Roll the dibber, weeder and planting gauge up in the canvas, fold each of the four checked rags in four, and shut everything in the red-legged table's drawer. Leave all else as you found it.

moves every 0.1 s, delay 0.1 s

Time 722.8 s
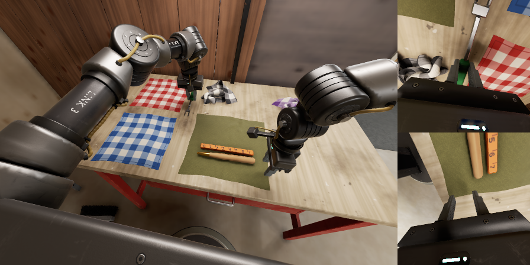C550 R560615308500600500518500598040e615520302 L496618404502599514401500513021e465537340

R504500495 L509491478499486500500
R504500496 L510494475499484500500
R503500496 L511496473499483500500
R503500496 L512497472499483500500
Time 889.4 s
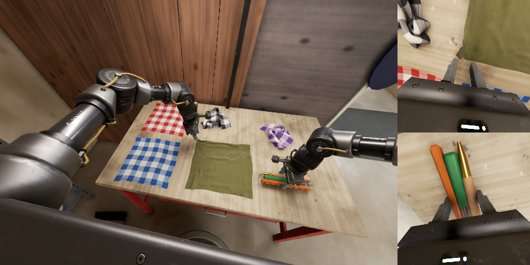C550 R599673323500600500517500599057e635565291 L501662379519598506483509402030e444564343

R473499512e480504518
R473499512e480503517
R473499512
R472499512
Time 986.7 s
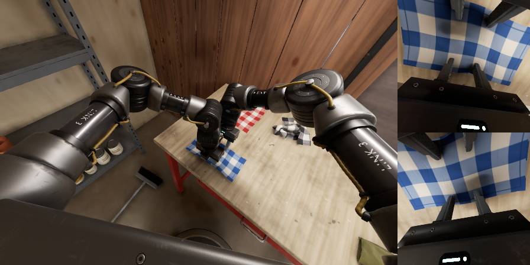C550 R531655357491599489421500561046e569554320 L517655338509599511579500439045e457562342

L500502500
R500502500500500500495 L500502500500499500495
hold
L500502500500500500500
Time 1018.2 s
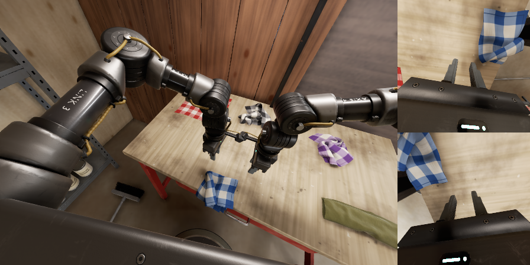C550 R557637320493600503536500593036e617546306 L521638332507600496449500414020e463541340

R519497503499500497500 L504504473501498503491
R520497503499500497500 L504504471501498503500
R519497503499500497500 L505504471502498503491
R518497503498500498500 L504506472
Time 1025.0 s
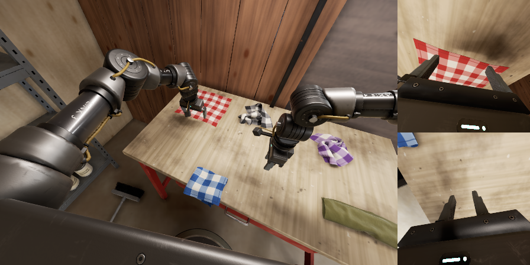C550 R572635323500600500536500593039e623543302 L499648407513596527408501540109e456555342

L502514510502504500500
L502513506
L501511503501501500500
L501509502
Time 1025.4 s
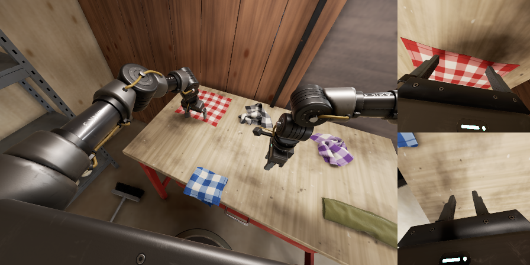C550 R572635323500600500536500593039e623543302 L500653410514595528410500544109e460562341

L500507501
L500505500
L500503500
hold
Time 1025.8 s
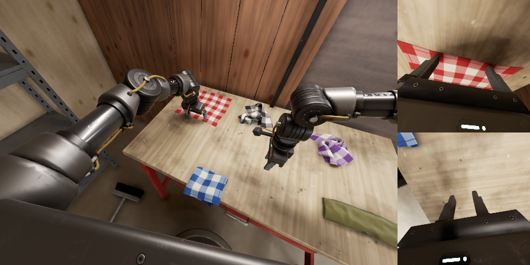C550 R572635323500600500536500593039e623543302 L500655410514595528410500544109e462564341

hold
L500502500
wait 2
L499502498
L499502496
L497502493
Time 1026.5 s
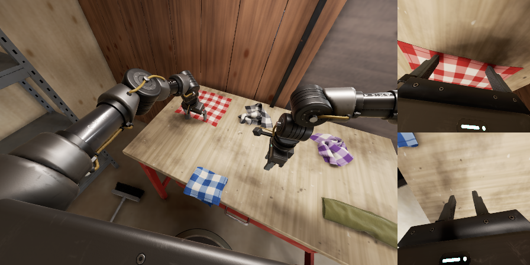C550 R572635323500600500536500593039e623543302 L500655410514595528410500544109e460563341

L496502489
L495502486
L495502484
L494502483
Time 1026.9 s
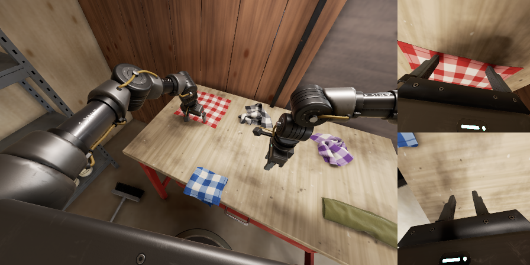C550 R572635323500600500536500593039e623543302 L498655405514595528410500544109e453560343

L494502481
L494502479
L494502476
L494502473
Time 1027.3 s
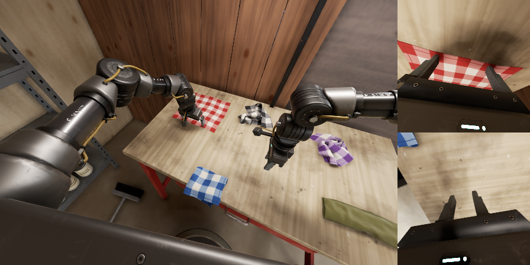C550 R572635323500600500536500593039e623543302 L496655397514595529410500544109e445557344

L495502472
L495502471
L494502471
L494502470
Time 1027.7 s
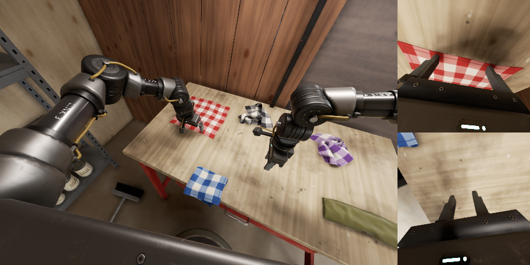C550 R572635323500600500536500593039e623543302 L494655386514595529410500544109e437556344

L494502470
L494502470e489496499
L494502471e492496500
Re499497500 L495502471
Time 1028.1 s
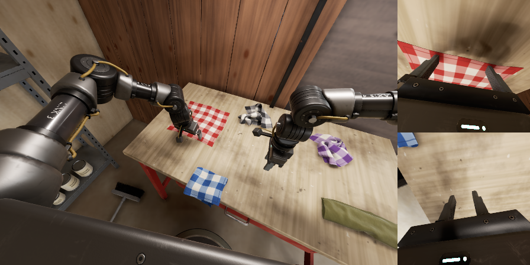C550 R572636323500600500536500593039e623543302 L492656374514595529410500544109e432555343

L495502471
L494502471
L494502472
L495502474
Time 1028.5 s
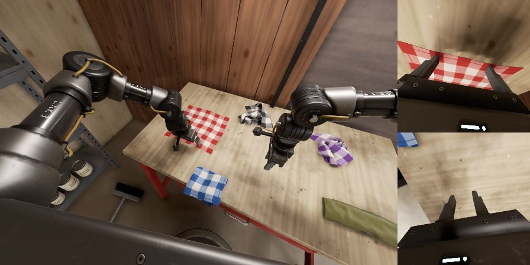C550 R572635323500600500536500593039e623542302 L490655363514595529410500544109e429554343

L496502476
L497502479
L497502482
L497502484
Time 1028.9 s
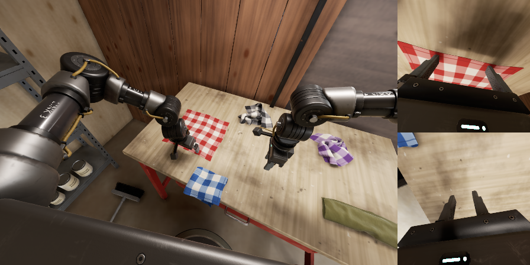C550 R572635323500600500536500593039e623542302 L489655355514595529410500544109e428554343

L497502486
L498502490
L499502493
hold
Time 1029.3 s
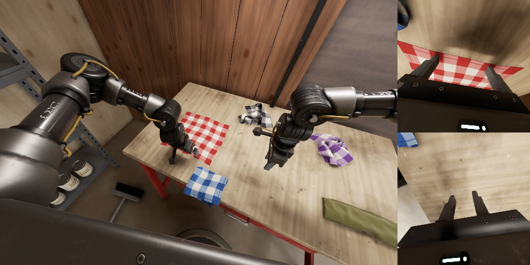C550 R572635323500600500536500593039e623542302 L488655351514595528410500544109e428554343

hold
hold
R499500501 L499500499499500501500
L499497499499499501494
R497500502500501500500 L500492501498498500500
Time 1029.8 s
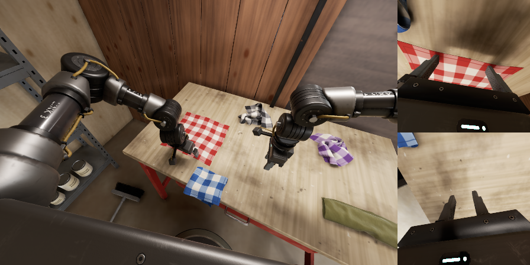C550 R571635323500600500536500593039e623542302 L488654350513595528410500543109e429554343

R495500504 L500487502498497500489
R492500506500501500500 L499484504497495500500
R490500508500501500500 L498485506496493499495
R488501511500501500500 L497489509496489498500
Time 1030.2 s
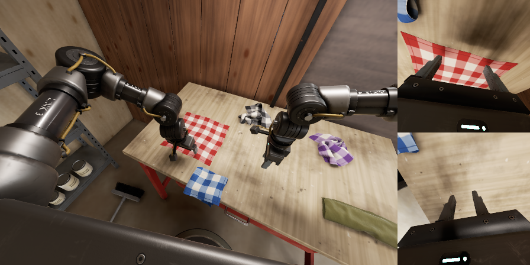C550 R568635326500600500537500593039e620542305 L488649352512596524407502537093e428550343

R485502514500501500500 L495493512496486498495
R483503515500501500500 L495496513495485498500e498496500
R481503516500501500500 L495497514495484498494e499497500
R481502516500501500500 L496497514495483498500e500497500
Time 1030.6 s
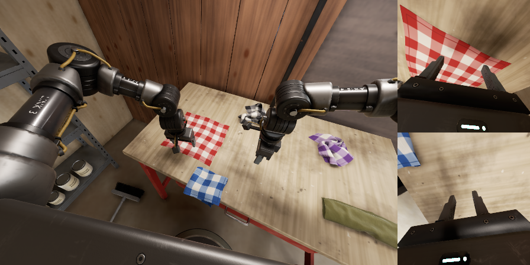C550 R562636332500600500538500592039e612543309 L486647357510597520402507517082e426548342

R482502516501501500500 L496497513496483498495
R482502516501501500500 L495497513496483498500
R482503516500502500500 L495498513496483499495
R482502516 L495498514496483499500
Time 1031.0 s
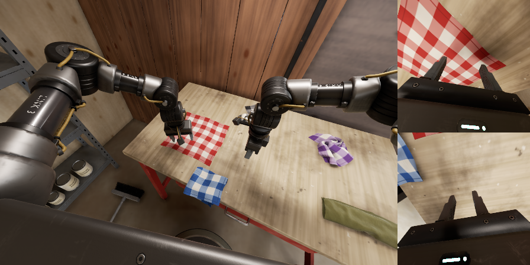C550 R554637338500600500540500592039e604545313 L484646362508598517401509492072e426548342

R482502516 L496497514496483499495
R482503515501501500500 L495497513496484499500
R482502515 L496497513496484499495
R482502516500501500500 L495498513496483499500
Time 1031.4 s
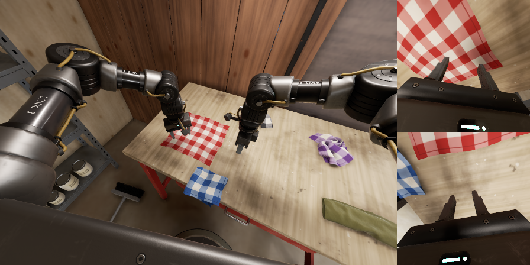C550 R547639345500600500542500591039e595546316 L482645368506599512406510468062e426549342

R482502516500501500500 L496497514496483500494
R482503516 L495497514496483500500
R482503516501501500500 L496497514497483500495
R482503515 L496498514497483500500
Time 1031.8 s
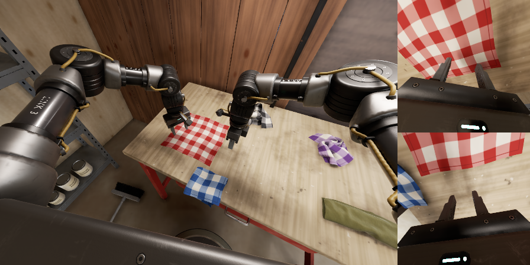C550 R539640352500600500543500590039e585548318 L480643374504600508417508445051e428549343

R482504514500501500500 L496500513497483500496
R483507514 L496503513497483500500
R485510514 L496505514497483501497
R486512512 L497507514497483501500
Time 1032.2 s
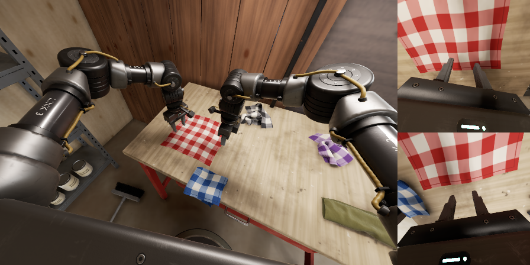C550 R532642357500600500544500590039e574551320 L479644379502600504433504426044e432552343

R486513511 L498509514498483501496
R487514510 L499511512498484501500
R489514509 L499511511498487501500
R492514506 L499511508499491500500
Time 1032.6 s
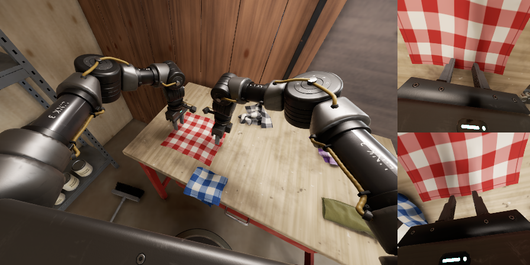C550 R527648362500600500544500590039e564555320 L478649385500600501451501413040e439556343

R496513504 L499512505500494500500
R498512501 L499511502
R499511500 L500510501500498500500
R500507500 L500507500
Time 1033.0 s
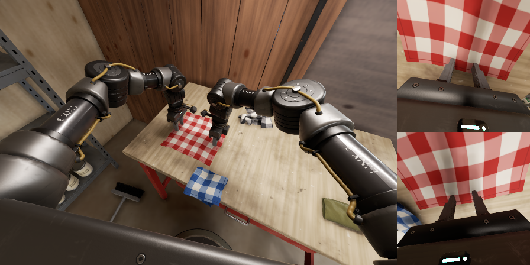C550 R526653363500600500544500590039e561559319 L477653386500600500456500410040e441560343

R500505500 L500505500
R500505500 L500505500
R500506500 L500505500
R500504500 L500504500
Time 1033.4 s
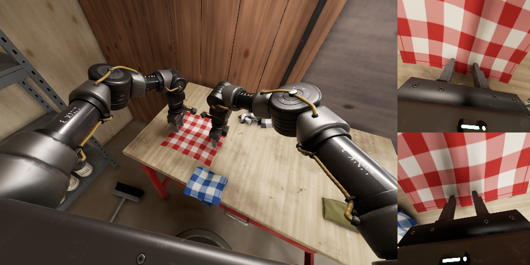C550 R526656363500600500544500590039e560561319 L477656386500600500457500410040e442561343

hold
hold
R500502500500500500496 L500501500500501500495
hold
hold
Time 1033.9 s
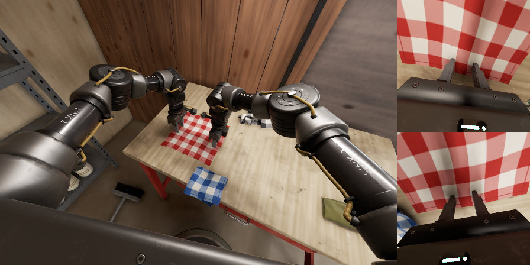C550 R526656363500600500544500590036e560561319 L477656386500600500456500410038e442562343

hold
R500502500500500500495 L500501500500500500495
hold
hold
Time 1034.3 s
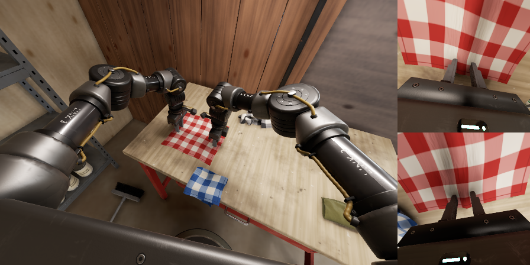C550 R525656363500600500544500590030e560561319 L477656386500600500456501410030e442562343

R500502500500500500496 L500501501500500500495
hold
hold
hold
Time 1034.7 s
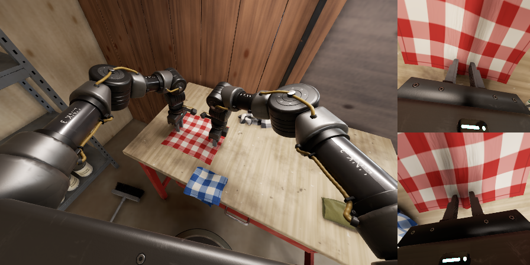C550 R525656363500600500544500590026e560561319 L477656386500600501456501410025e442562343

R501502500500500500495 L501501500500500500495
hold
hold
hold
R501502500500500500495 L500501500499500500496
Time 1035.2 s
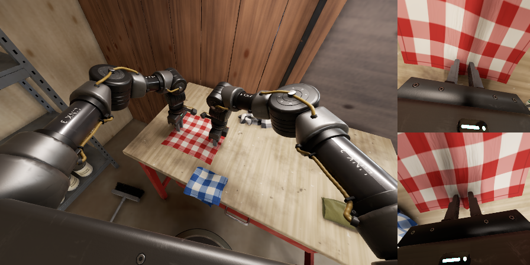C550 R526656363500600500544500590021e560561319 L478656386500600501456500410020e442562343

hold
hold
hold
R500502500500500500495 L500501501500500500495
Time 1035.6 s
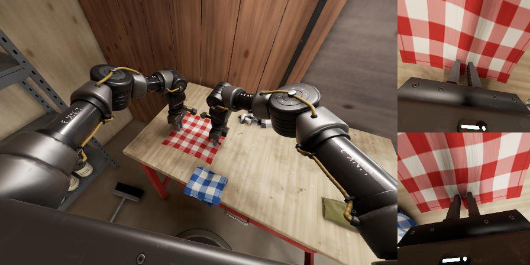C550 R526656363500600500544500590017e560561319 L478656386500600500456500410017e442562343

hold
hold
hold
R501502500500500500494 L500501500500500500494
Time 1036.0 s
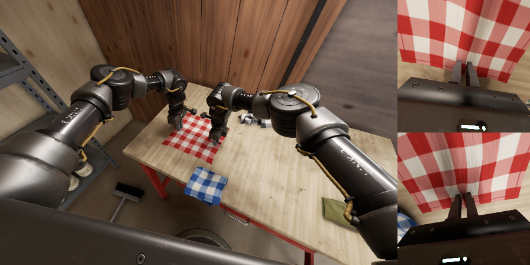C550 R525656363500600500544500590012e560561319 L478656386500600500456500410012e443562343

R501502500500500500494 L500501500500500500494
L500501500500500500495
hold
hold
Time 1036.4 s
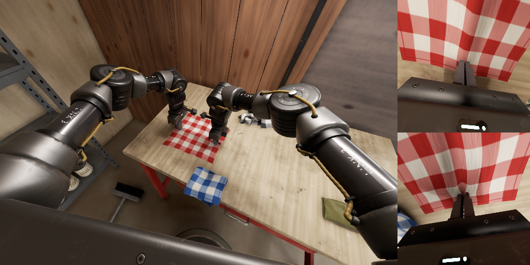C550 R525656363500600500544500590004e560561319 L478656386500600500456500410000e442562343

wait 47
L500499501500500500510
L500498501500500500514
L500495501
L500494500500500500512
